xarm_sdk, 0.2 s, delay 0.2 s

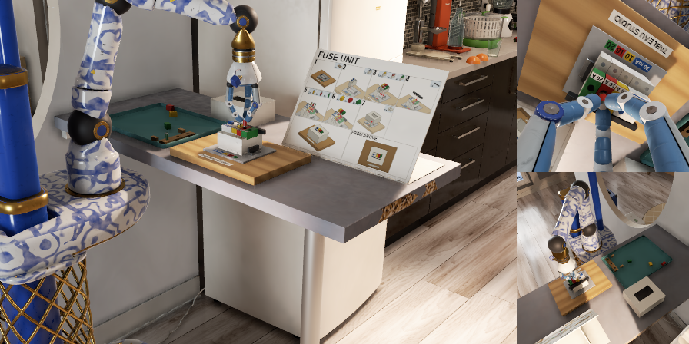R 367 -264 127, 0 -2 -100, 0 100 -2, 7, tips 0 -12 146, 10 6 147, -9 6 147. Base. Camera -803 -1394 614, 68 63 -37, 68 -73 1
arm.set_servo_cartesian([366.7, -264.1, 127.3, -178.8, 0.1, -179.9])
arm.set_gripper_position(41)
arm.move_thumb(0.0, -11.5, 146.1)
arm.move_index(10.2, 5.6, 146.5)
arm.move_middle(-9.4, 5.8, 146.6)
base.move(0.0, 0.0, 0.0)

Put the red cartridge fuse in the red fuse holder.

arm.set_servo_cartesian([365.9, -264.3, 120.1, -178.9, 0.1, -179.9])
arm.set_gripper_position(0)
arm.move_thumb(0.0, -8.5, 144.7)
arm.move_index(6.2, 3.7, 144.5)
arm.move_middle(-4.9, 2.7, 144.4)
base.move(0.1, 0.1, 0.0)
